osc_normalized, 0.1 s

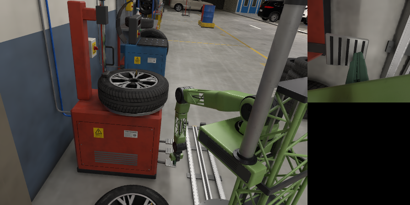R 733 -80 143, 17 -2 -99, -12 -99 0, 0. Base. Camera -455 828 1500, 78 -43 -45, -45 -89 6

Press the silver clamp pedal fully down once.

[0.000, -0.004, -0.025, 0.000, 0.000, 0.000, 1.00, 0.000, 0.000, 0.000]
